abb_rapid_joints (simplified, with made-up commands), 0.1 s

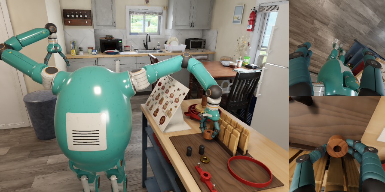R joints 104 81 114 112 82 68 -13, -81 -612 60, 0 -1 -100, 89 45 0, 42, tips 0 -30 145, 12 29 146, -12 30 147. L joints 123 99 -73 115 -55 110 0, 323 323 338, 0 0 -100, 64 -77 0, 126, tips 0 75 145, 12 -74 147, -12 -74 147. Torso joints 467. Base. Camera -942 -246 605, 93 -2 -36, -2 -100 1
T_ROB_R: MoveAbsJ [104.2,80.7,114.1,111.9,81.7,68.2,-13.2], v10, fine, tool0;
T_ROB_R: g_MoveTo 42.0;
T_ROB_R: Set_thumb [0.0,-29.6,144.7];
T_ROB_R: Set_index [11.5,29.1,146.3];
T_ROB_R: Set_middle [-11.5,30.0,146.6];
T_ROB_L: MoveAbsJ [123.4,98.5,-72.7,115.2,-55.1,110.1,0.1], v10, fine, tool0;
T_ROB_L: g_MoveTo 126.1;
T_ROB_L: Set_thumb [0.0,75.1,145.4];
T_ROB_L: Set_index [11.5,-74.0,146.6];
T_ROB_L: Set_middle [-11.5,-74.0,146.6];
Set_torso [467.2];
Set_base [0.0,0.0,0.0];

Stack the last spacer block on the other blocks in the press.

T_ROB_R: MoveAbsJ [105.5,75.4,108.6,114.3,80.4,73.2,-11.0], v300, fine, tool0;
T_ROB_R: g_MoveTo 27.5;
T_ROB_R: Set_thumb [0.0,-0.4,133.4];
T_ROB_R: Set_index [11.5,6.2,139.4];
T_ROB_R: Set_middle [-11.5,5.1,138.5];
T_ROB_L: MoveAbsJ [123.3,98.5,-72.7,115.2,-55.1,110.1,0.0], v10, fine, tool0;
